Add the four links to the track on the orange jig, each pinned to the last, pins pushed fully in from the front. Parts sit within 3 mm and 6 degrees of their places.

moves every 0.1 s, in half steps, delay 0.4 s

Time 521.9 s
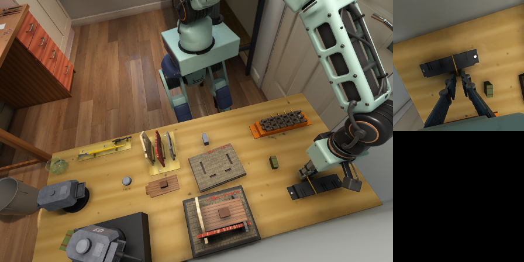C559 R576645296500600500403500476016e533531359

hold
hold
hold
hold
R498486500
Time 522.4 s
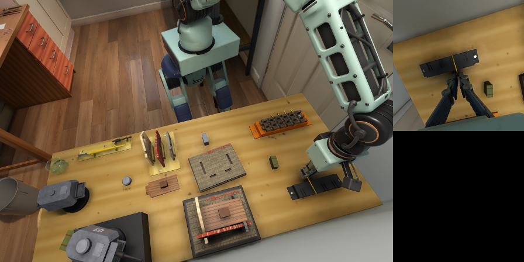C559 R576645296500600500403500476006e533531359

R497474507
R488464530
R480464556
R473472577502500502500
R467482592
R464488598
R464488598
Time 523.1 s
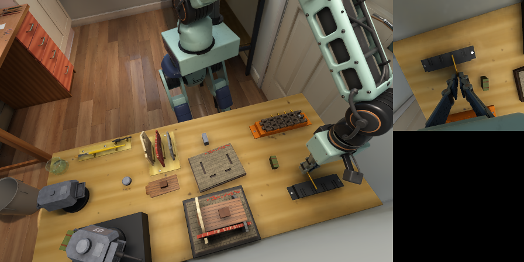C559 R574639300500600500403500476006e531526362

R466490596
R464492596
R464494598
R464498598504500501500
R464500598
